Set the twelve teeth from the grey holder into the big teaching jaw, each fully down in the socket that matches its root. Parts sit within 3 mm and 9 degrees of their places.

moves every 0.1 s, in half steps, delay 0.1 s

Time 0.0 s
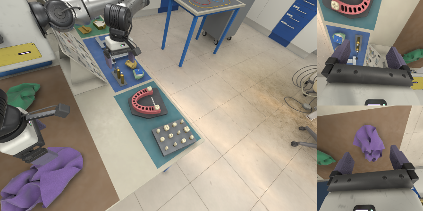C554 R433609285510599504562497422094e351581262 L471612379499600490419493442094e482573464

hold
R500496500 L500496500
R500486500e500486500 L500486500e500486500
R500472500e500470500 L500472500e500470500
R500458500e500458500 L500458500e500456500
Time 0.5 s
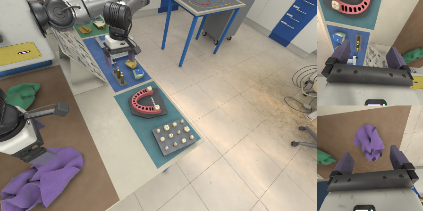C554 R433607285510599504562497422094e351580262 L471610379499600490419493442094e482572464

R500450500e500452500 L500450500e502456498
R500442500e500448502 L500444500e502456498
R500448500e500452502 L500448500e502458498
R500456500e500456500 L500456500e500456500
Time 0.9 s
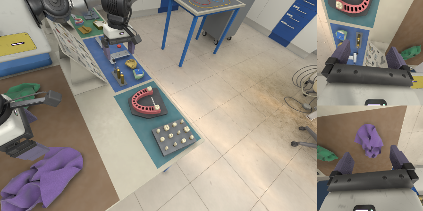C554 R433595285510599504562497422094e351568262 L471597379499600490419494442094e483561464

R500460500e500458500 L500458500e500456500
R500456500e500456500 L500456500e500458500
R500458500e500458500 L500458500e500460500
R500462500e500460500 L500462500e500460500
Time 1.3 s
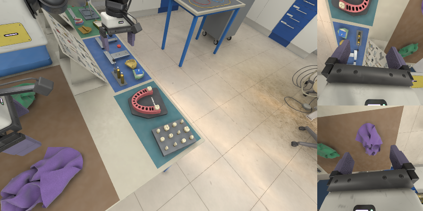C554 R433586285510599504562497422094e351559262 L471588379499600490419493442094e483552464

R500460500e500460500 L500460500e500458500
R500458500e500458500 L500460500e500456500
R500460498e500458500 L500460500e500454500
R500468500e498462498 L500466500e498450502
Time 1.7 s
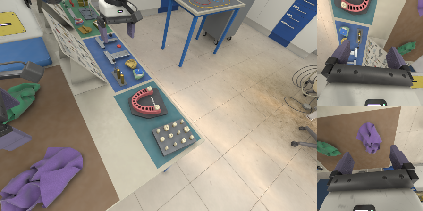C554 R433578285510599504562497422094e351550262 L471580379499600490419493442094e483543464

R500480500e500474500 L500478500e498464502
hold
hold
hold
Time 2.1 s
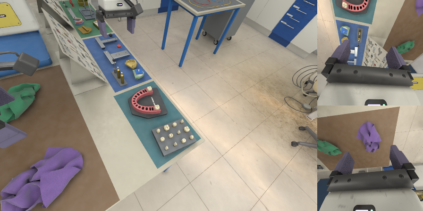C554 R433575285510599504562497422094e351547262 L471578379499600491419493442094e482539464

hold
hold
R500498500 B500502502
B500512512
B500528527
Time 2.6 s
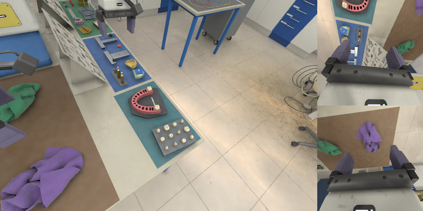C554 R434575285510599504563497422094e354547263 L471578379499600490419493442094e483539466

B501543542
B502553551
B504558556
B506556554
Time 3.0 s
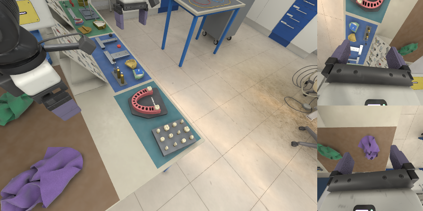C554 R461575307510599506572497431094e388547275 L487577405500600490427494432094e488539495

B508548547
B507535535
B504519520
hold
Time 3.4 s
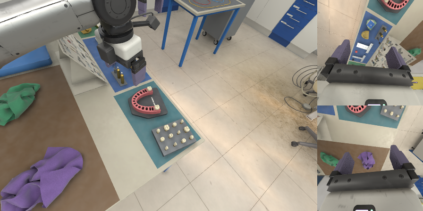C554 R488575330509599507580497440094e415547287 L501577430502600490436494423094e490539516

hold
hold
hold
hold
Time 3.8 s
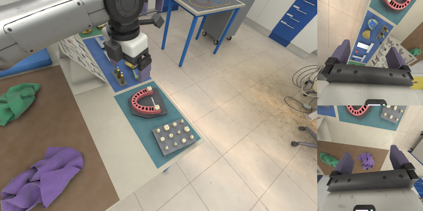C554 R487575329509599506580497440094e414547287 L500577430501600490436493423094e490539516

hold
hold
L502500500
L507504495498498500500
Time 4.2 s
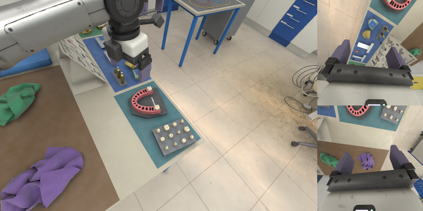C554 R488575330509599507580497440094e414547287 L500577430501600490436493423094e490539516

L516508486494494499500
L530514478488492497500e509520493
L543520469484488498500e513528494
L554528459479484496500e520538485
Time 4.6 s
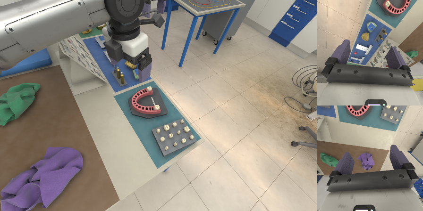C554 R488575330509599507580497440094e414547287 L504579428502599486439491421094e491541515

L564536450477482495500
L574544443475482493500
L581554436475480493500e534556468
L584562427475480491500e537556459
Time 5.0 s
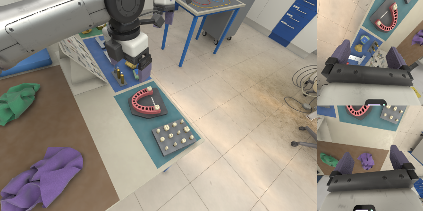C554 R488575330509599507580497440094e414547287 L519588417509595469449478417094e498554509

L585568419474482489500e538554449
L584574413476484485500e539556441
L580578408480488482500e540554433
L571580403481492480500e540546427
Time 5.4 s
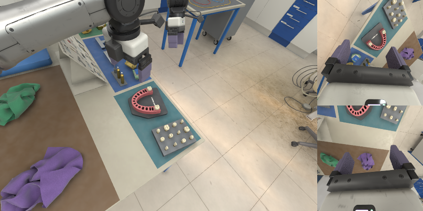C554 R488575330509599507580497440094e414547287 L535601402519588457457468415094e504563501

L562580398483498476500e539540419
L552580397485504474500e536532415
L540574396488510471500e534526411
L528566398490514469500e530518412
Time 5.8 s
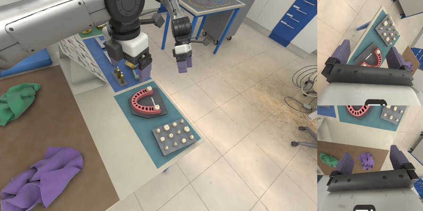C554 R488575330509599507580497440094e414547287 L549620379534577447452466419094e514573479

L518558401494520468500e526510412
L511552408496526468500e522504413
L506544415498528470500e518498415
L499536424499530472500e515492422
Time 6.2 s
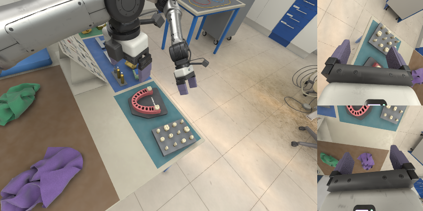C554 R488575330509599506580497440094e414547287 L553630361541568439436474428094e518574465

L496528432501530474500e511490426
L495524444503528475500e507490439
L495518454504526479500e505486445
L496516464504522483500e503486457
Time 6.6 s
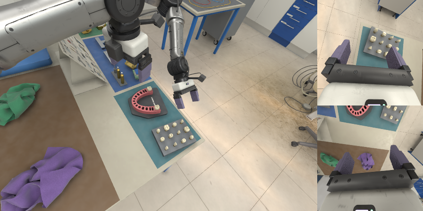C554 R488575330509599507580497440094e414547287 L552638345539560430417490445094e521571447

L497510474504518485500e502490466
L498508484503514490500
L499504492
L500502496502502500500
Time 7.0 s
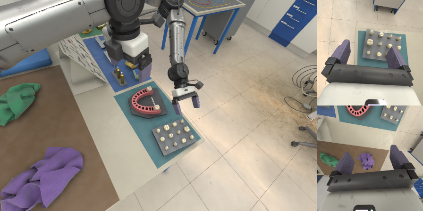C554 R488575330509599507580497440094e414547287 L552640340536558427410500456094e521570442

hold
hold
hold
L500518496500500500460
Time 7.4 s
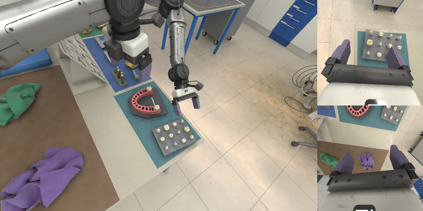C554 R488575330509599507580497440094e414547287 L552640340535559427410500456094e521570442

L501536490500502500460
L498548486500502500460
L498548484500500500460
L501542488500500500460
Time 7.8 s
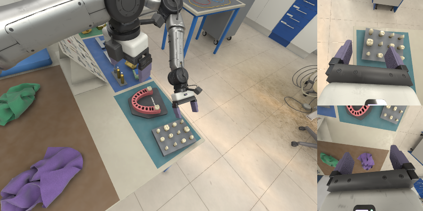C554 R488575330509599507580497440094e414547287 L552647337534559427410500457076e520577438

L501532492500500498460
L502516496500500500462
L500506498500500500500
hold
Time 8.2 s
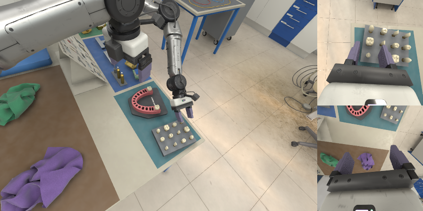C554 R488575330509599507580497440094e414547287 L552653336534559427410500457040e518580436

hold
hold
hold
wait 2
L498512500
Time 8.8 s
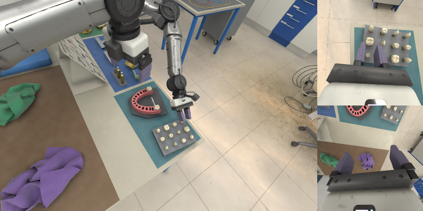C554 R488575330509599507580497440094e414547287 L552653336535559427410500457025e518581436

L498526500
L498534500
L500530500500500500475
L500522500
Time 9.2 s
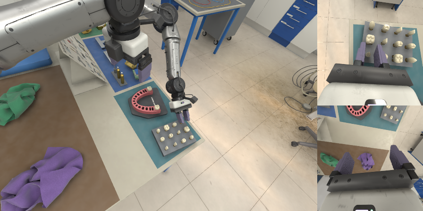C554 R488575330509599507580497440094e414547287 L552659336535559427410500457025e516585435

L500514500
hold
L500502500
hold
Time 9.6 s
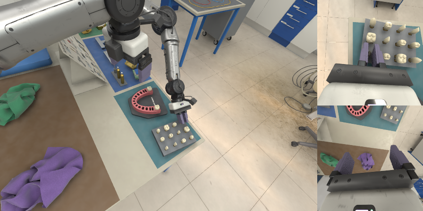C554 R488575330509599507580497440094e414547287 L552660336535559427410500457013e516587434

hold
L500480500
L498456500
L492428503500498500500
L481418508500494500500
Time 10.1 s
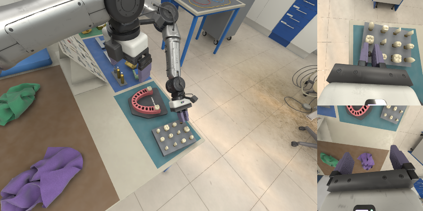C554 R488575330509599507580497440094e414547287 L551654336535559427410500457013e517583435

L452430518500488500500
L424456525500484500500
L407480529500480500500
L405494532500480500500
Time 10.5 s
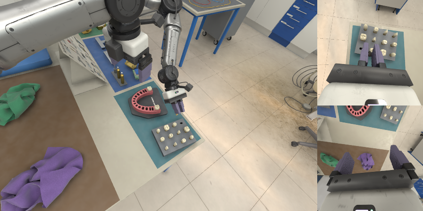C554 R488575330509599507580497440094e414547287 L540642340542559431414500449013e520575443

L405500532500478500500
L405500534500476500500
L403502534500478500500
L403502532500478500500
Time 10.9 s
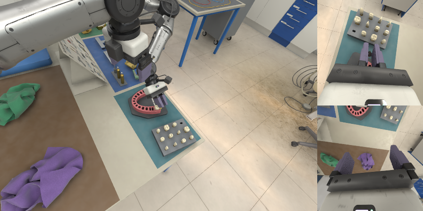C554 R488575330509599507580497440094e414547287 L517641348553559439425500434013e518583447

L403504532500478500500
L405506532500480500500
L417516528500484500500e481542472
L434526522500488500500
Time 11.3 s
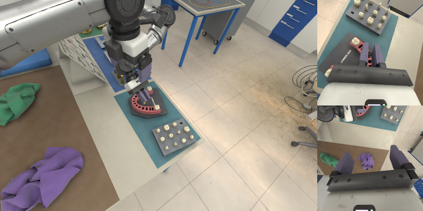C554 R488575330509599507580497440094e414547287 L498642354561559447435500424013e515591443

L459530513500492500500
L480528504
L494518501500498500500
hold
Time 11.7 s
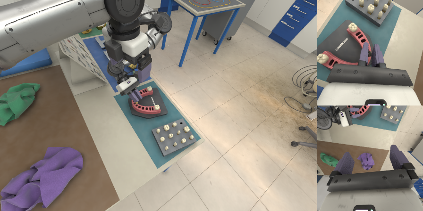C554 R488575330509599507580497440094e414547287 L493648356563559449438500422013e512597441

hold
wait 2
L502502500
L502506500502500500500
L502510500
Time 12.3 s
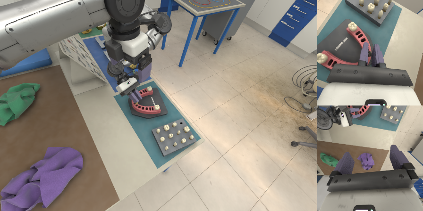C554 R488575330509599507580497440094e414547287 L493648356563559450438500422013e512597441

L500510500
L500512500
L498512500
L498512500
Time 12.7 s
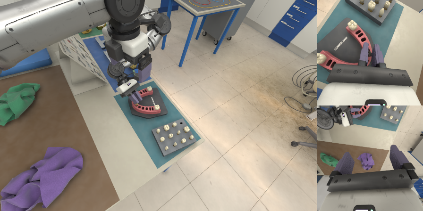C554 R488575330509599507580497440094e414547287 L493650356563559450438501422013e511597440

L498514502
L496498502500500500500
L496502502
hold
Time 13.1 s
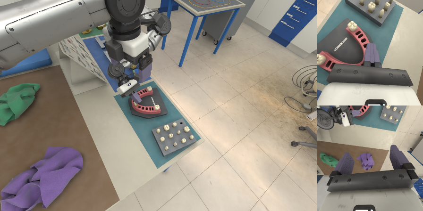C554 R488575330509599507580497440094e414547287 L493650355564558450438500422000e511598440

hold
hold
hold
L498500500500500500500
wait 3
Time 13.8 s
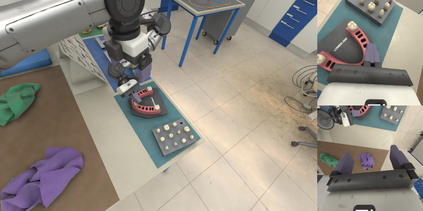C554 R488575330509599507580497440094e414547287 L493650355564558450438501421000e511598440

L498500500500500500538
hold
hold
hold
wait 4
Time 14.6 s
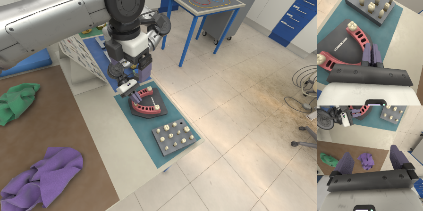C554 R488575330509599507580497440094e414547287 L494650356565558450438501421013e511598440

hold
hold
hold
hold
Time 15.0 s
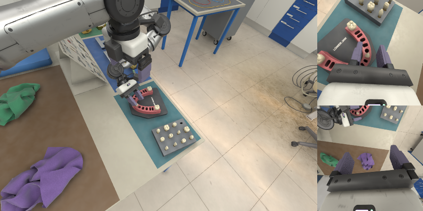C554 R487575330509599507580497440094e414547287 L492650355564558450438500422038e511598440

L504500502
hold
hold
hold
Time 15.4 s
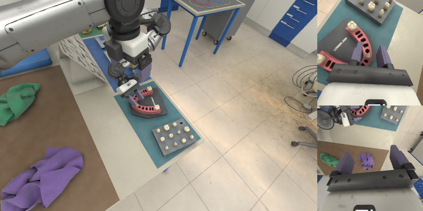C554 R488575330509599507580497440094e414547287 L493650355564558450438500422038e511598440

L498510502500500502487
L496522502502500504500
L496528502502500504500
L498524500
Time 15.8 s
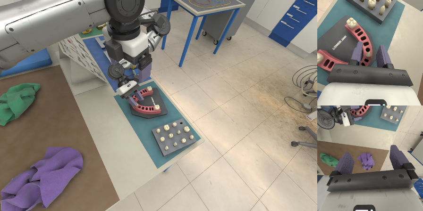C554 R488575330509599507580497440094e414547287 L493654356563560450438500421031e510599440

L500518500
L500512500
hold
hold
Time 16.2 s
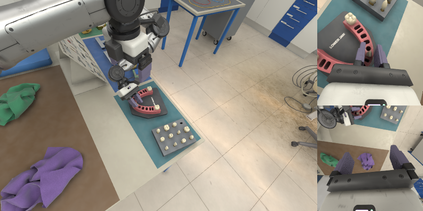C554 R488575330509599507580497440094e414547287 L493656356563560450438500421025e510601440

hold
L500500500500500500475
hold
hold
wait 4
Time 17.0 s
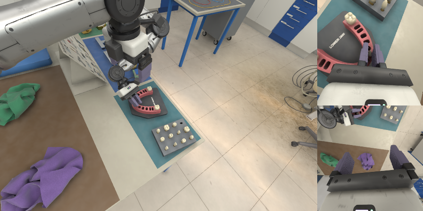C554 R488575330509599507580497440094e414547287 L493656356563560450438500421012e510601440

hold
hold
L500504500
L500506500
L500508500
L500500500
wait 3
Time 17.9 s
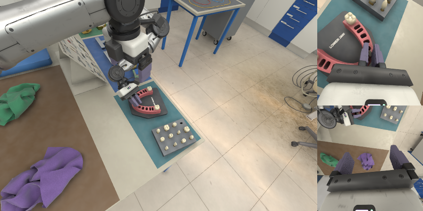C554 R488575330509599507580497440094e414547287 L493656356563560450438500422012e509601440

hold
hold
L500500500500500500513
hold
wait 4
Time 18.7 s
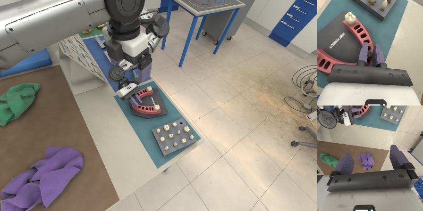C554 R488575330509599507580497440094e414547287 L493656356563560450438500421024e509601440

hold
L500482500
L500458500
L522444485500504500500
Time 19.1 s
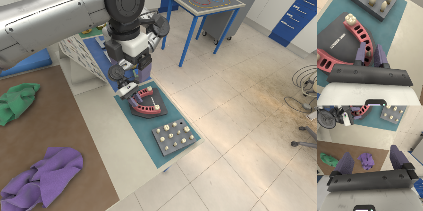C554 R488575330509599507580497440094e414547287 L492652356563560450438500422025e510599441

L552446466500510500500
L578462448500516500500
L588482441498520500500
L591494439498522500500
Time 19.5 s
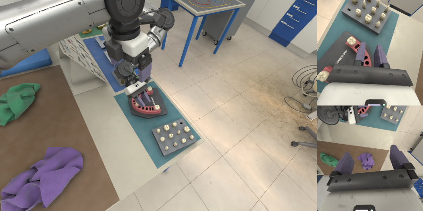C554 R488575330509599507580497440094e414547287 L506645346558560444430500428025e515590441

L591498439500524498500e514460486
L593498438500526498500e513460478
L593500438498526500500
L592502441498526500500
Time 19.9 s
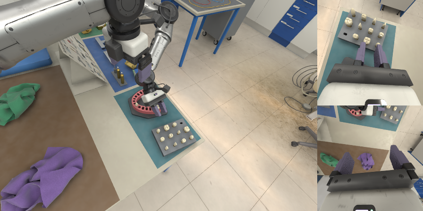C554 R488575330509599506580497440094e414547287 L526644334547559434419500442025e518582437

L589504439500524500500
L582514444500520500500
L571528451500516500500
L547538470500512500500
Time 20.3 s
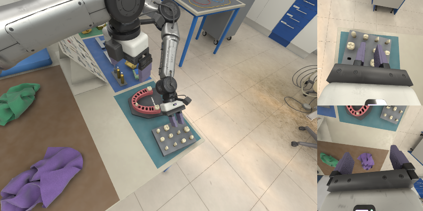C554 R488575330509599506580497440094e414547287 L543647322537559428411500454025e517579426

L522536485
L506528497500502500500
hold
hold
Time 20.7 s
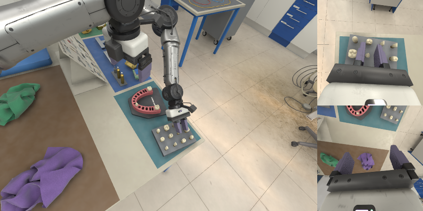C554 R488575330509599507580497440094e414547287 L546653320535559427410500457025e515582422

hold
hold
L500516500
L500528500
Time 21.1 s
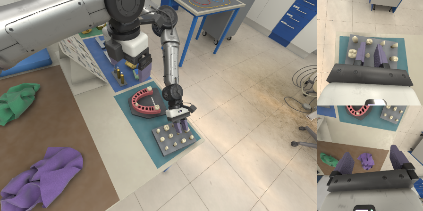C554 R488575330509599507580497440094e414547287 L546653320535559427410500457025e515583422

L498534500
L500530500500500500475
L500524502
L500514500
